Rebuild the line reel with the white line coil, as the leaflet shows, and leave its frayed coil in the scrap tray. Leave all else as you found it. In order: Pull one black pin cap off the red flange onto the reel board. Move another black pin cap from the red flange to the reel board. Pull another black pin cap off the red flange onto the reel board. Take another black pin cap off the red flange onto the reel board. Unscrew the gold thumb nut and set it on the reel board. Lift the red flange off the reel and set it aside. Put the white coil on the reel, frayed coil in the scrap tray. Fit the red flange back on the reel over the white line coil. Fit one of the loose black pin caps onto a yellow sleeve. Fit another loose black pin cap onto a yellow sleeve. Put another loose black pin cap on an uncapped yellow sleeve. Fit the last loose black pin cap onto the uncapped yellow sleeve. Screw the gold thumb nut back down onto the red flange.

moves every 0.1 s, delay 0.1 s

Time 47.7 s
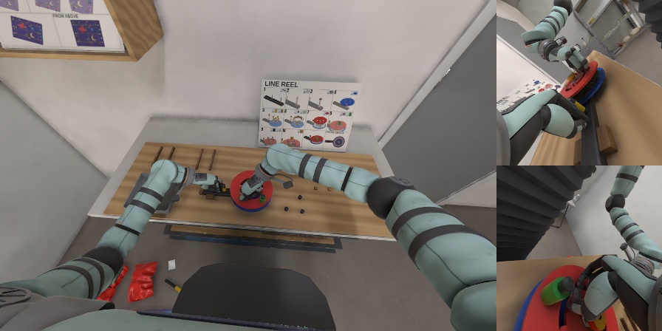C552 R502649328495600501410495456002t515528590i516550591m506537555e577588295 L470655340528596506406529483000t512460602i518457606m504458604e416617267

R501499501493501513500
R500500502496500508500
Rm500501499
hold
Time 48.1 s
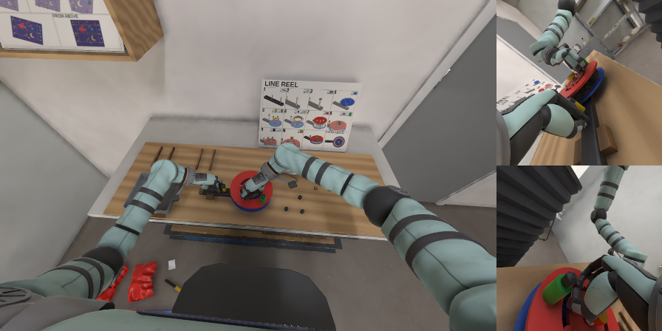C552 R502648328478597490412476459002t515528590i515550592m506537554e576592293 L470655340528596506406529483000t512460602i518457606m504458604e416617267

hold
R499500501503500493500t501510495i502490493
R499499500506500487500t500508497i501491495
R500498501504500491500t500505498i501494496
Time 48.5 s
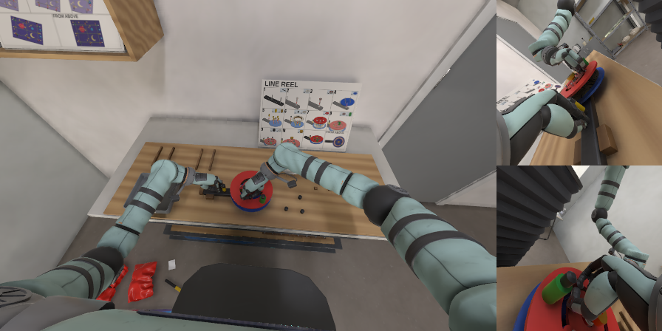C552 R502649328483598492411481458003t515528590i516550591m506538553e576591294 L470655340528596506406529483000t512460602i518457606m504458604e416617267

R500498501501500497500t500502499i501497498m500500499
Rt500501500i501498499m500500501
Ri500498499m500500502
hold
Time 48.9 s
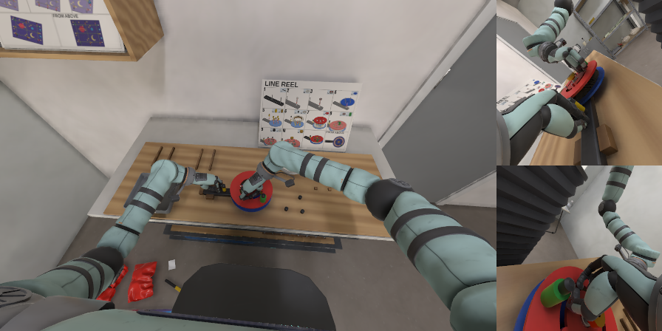C552 R502648328491600496410490458003t515528590i516549591m506538553e577589295 L470655340528596506406529483000t512460602i518457606m504458604e416617267

Rm500499502
Ri500499499m500499502
hold
hold
hold
